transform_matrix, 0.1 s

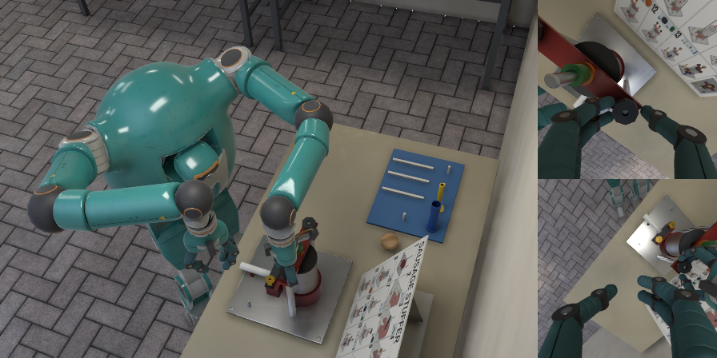R 490 -153 351, -1 0 -100, 26 96 0, 27, tips 0 -22 145, 12 22 147, -12 21 147. L 543 -6 222, 1 0 -100, 94 -35 1, 35, tips 0 27 146, 12 -25 147, -12 -26 146. Base. Camera 1176 -390 1463, -55 32 -77, 60 79 -10
right matrix: -0.964 0.265 -0.014 0.490 0.265 0.964 0.000 -0.153 0.014 -0.004 -1.000 0.351; gripper: 0.027; thumb: 0.000 -0.022 0.145; index: 0.012 0.022 0.147; middle: -0.012 0.021 0.147
left matrix: 0.347 0.938 0.012 0.543 0.938 -0.347 0.003 -0.006 0.007 0.010 -1.000 0.222; gripper: 0.035; thumb: 0.000 0.027 0.146; index: 0.012 -0.025 0.147; middle: -0.012 -0.026 0.146
base: 0.000 0.000 0.000

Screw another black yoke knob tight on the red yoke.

right thumb: 0.000 -0.023 0.145; index: 0.012 0.021 0.147; middle: -0.012 0.022 0.147
left matrix: -0.160 0.987 0.009 0.543 0.987 0.160 0.000 -0.005 -0.002 0.009 -1.000 0.222; middle: -0.012 -0.025 0.146
